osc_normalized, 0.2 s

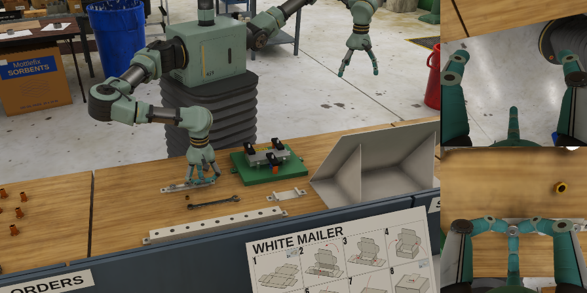R 401 -275 15, 0 0 -100, -76 -65 0, 18, tips 0 -19 132, 14 8 132, -14 8 132. L 376 476 234, 0 0 -100, 0 -100 0, 142, tips 0 82 147, 71 -41 147, -71 -41 147. Base. Camera 1321 -791 788, -72 46 -52, 56 83 -3

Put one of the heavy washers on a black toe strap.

[0.003, 0.047, 0.079, 0.000, 0.000, 0.000, 0.96, 0.000, 0.000, 0.000, 0.000, 0.000, 0.000, 0.000, 0.000, 0.000, 0.000, 0.000, 0.000, 0.000, 0.000, 0.000, -1.00, 0.000, 0.000, 0.000, 0.000, 0.000, 0.000, 0.000, 0.000, 0.000, 0.000, 0.000, 0.000]
